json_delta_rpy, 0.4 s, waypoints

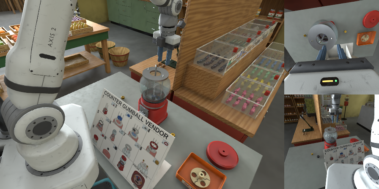R 557 185 404, 0 1 -100, 32 -95 0, 35. Base. Camera 191 -361 722, 34 70 -63, 91 -42 2

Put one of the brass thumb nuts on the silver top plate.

{"arm": {"position": {"x": 15.8, "y": -88.2, "z": 1.1}, "rotation": {"roll": 0.2, "pitch": 0.1, "yaw": -3.2}}, "base": {"forward": 0.1, "left": 0.0, "turn_left": 0.0}}
